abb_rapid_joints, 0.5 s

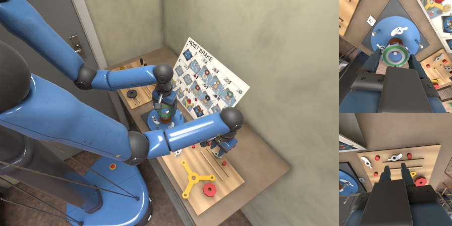R joints 14 20 79 0 -99 -20, 545 -334 81, 0 0 -100, 9 -100 0, 32. L joints -36 18 87 0 -105 70, 456 -54 103, 0 0 -100, 56 -83 0, 79. Torso joints 803. Base. Camera 210 -524 790, 30 52 -80, 86 -51 -1
T_ROB_R: MoveAbsJ [14.2,20.3,79.0,-0.2,-99.4,-19.6], vmax, fine, tool0;
T_ROB_R: g_MoveTo 32.3;
T_ROB_L: MoveAbsJ [-35.6,17.9,86.6,0.2,-104.7,69.8], vmax, fine, tool0;
T_ROB_L: g_MoveTo 79.2;
Set_torso [802.6];
Set_base [0.0,0.0,0.0];

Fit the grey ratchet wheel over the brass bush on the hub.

T_ROB_R: MoveAbsJ [14.2,20.2,79.2,-0.2,-99.5,-19.6], vmax, fine, tool0;
T_ROB_R: g_MoveTo 32.7;
T_ROB_L: MoveAbsJ [-36.9,16.8,86.4,-2.2,-102.3,70.6], vmax, fine, tool0;
T_ROB_L: g_MoveTo 70.5;
